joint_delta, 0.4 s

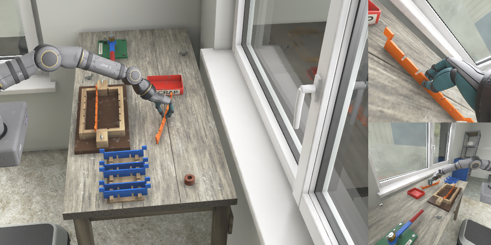R joints -29 71 -22 53 -13 25 51, 694 153 25, 9 -2 -100, 97 -24 9, 0, tips 13 31 104, 20 45 105, 7 43 105. Torso joints 531. Base. Camera 554 -1391 1151, 11 79 -60, 99 -13 1

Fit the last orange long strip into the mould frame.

R500451508521500523478499t500512495i499496498m499493497 B500500500
